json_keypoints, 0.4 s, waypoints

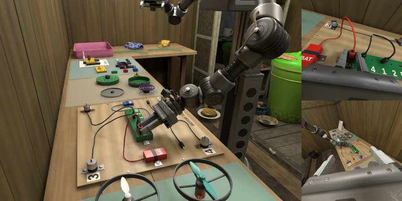R 424 -164 441, 25 94 -25, 97 -24 7, 110. L 551 484 45, 87 15 -46, 17 -99 0, 27. Base. Camera 611 1132 449, -13 -90 -41, -99 14 0
{"right": {"points": [394.7, -276.1, 470.2, 361.1, -148.3, 436.2, 487.2, -179.0, 445.0]}, "left": {"points": [446.2, 465.4, 100.5, 555.0, 460.6, 44.8, 546.9, 506.8, 44.9]}, "base": [0.0, 0.0, 0.000]}

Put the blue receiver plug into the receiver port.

{"right": {"points": [394.6, -276.3, 470.2, 361.0, -148.5, 436.2, 487.1, -179.1, 445.0]}, "left": {"points": [389.0, 428.2, 143.1, 497.8, 434.3, 87.6, 480.2, 476.5, 77.4]}, "base": [0.1, 0.0, 0.000]}
